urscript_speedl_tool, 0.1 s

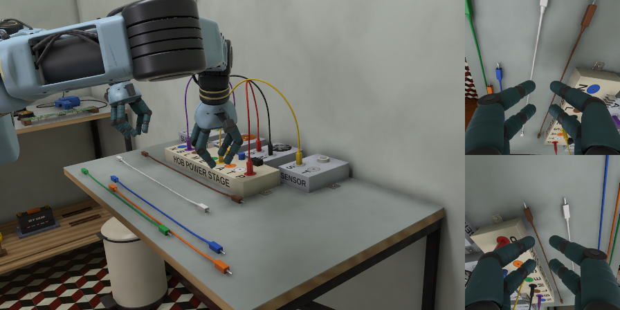R -53 291 908, -5 97 24, -94 4 -35, 17, tips 18 -17 131, 19 16 131, -19 17 131, -19 -17 131. L -286 290 1178, 22 96 -17, 69 -3 72, 18, tips 18 17 131, 19 -17 131, -19 -17 131, -19 17 131. Base. Camera 1199, -2 30 95, 100 7 0

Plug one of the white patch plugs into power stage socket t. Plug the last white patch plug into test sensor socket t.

speedl(in_tool([-0.024, 0.115, 0.069, -0.13, 0.36, -0.53]), a=5) # right
rq_move(215) # right
set_thumb([0.000, 0.000, 0.000]) # right
set_index([0.000, 0.000, 0.000]) # right
set_middle([0.000, 0.000, 0.000]) # right
set_ring([0.000, 0.000, 0.000]) # right
speedl(in_tool([0.207, -0.008, 0.017, 0.16, 0.41, 0.40]), a=5) # left
rq_move(214) # left
set_thumb([0.000, 0.000, 0.000]) # left
set_index([0.000, 0.000, 0.000]) # left
set_middle([0.000, 0.000, 0.000]) # left
set_ring([0.000, 0.000, 0.000]) # left
set_base([0.000, 0.000, 0.00])
